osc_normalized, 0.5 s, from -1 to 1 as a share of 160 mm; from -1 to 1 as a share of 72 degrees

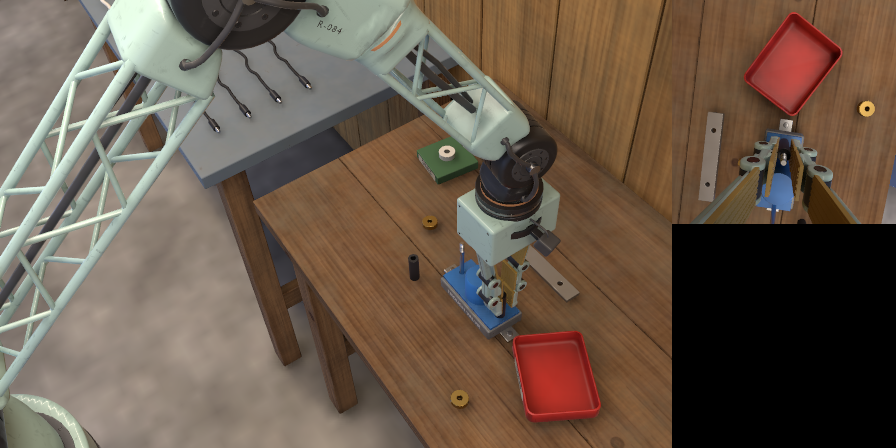R 790 -103 83, 0 0 -100, -100 -1 0, 17. Camera 313 -652 1140, 24 60 -76, 86 -50 -12

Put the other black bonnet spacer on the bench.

[0.003, 0.003, 0.324, 0.000, 0.000, 0.000, 0.90]
